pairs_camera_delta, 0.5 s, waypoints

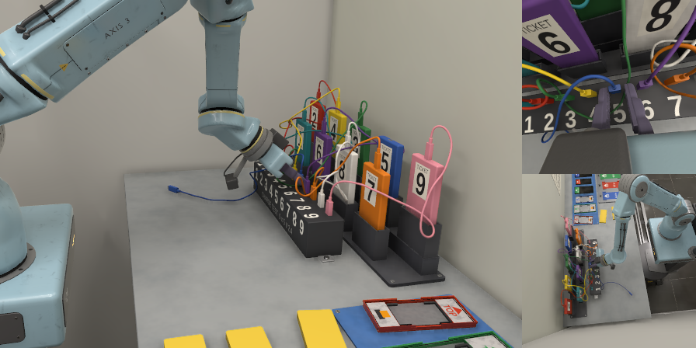R 66 1 1051, 72 57 40, 27 31 -91, 21. Base. Camera 1212, 3 -95 -31

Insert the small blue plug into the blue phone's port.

position x=-30 y=-22 z=-16 rotation rx=-0.9 ry=-1.1 rz=+3.2 | base forward=+0 left=+0 turn_left=+0.0
